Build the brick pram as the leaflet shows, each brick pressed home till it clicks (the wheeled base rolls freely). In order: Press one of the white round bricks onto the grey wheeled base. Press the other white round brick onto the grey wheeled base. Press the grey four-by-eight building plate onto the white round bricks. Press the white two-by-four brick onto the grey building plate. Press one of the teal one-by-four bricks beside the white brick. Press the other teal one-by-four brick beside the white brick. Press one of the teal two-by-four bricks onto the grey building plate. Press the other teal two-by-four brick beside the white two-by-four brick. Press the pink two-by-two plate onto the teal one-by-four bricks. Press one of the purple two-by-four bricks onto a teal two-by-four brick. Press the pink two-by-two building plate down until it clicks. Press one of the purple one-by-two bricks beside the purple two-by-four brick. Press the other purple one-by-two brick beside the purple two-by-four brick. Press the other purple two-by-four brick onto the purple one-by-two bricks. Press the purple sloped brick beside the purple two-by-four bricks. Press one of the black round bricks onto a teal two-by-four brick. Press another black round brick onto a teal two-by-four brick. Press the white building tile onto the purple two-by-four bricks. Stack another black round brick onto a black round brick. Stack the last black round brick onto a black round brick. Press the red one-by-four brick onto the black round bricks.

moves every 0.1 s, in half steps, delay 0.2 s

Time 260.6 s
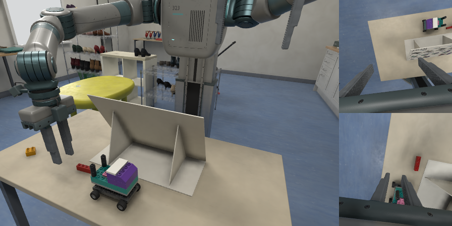C525 R424600371506600499534499594034e400509451 L546515367500600500408500539128e627462390

R531578614495496491500
R532580594498496492500
R526582570
R515560539
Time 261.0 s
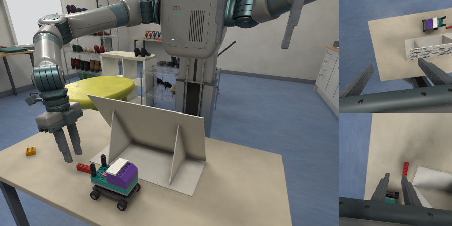C525 R425612388511599496531500595034e389515464 L546515367500600500408500539128e627462390

R508534521
hold
hold
hold
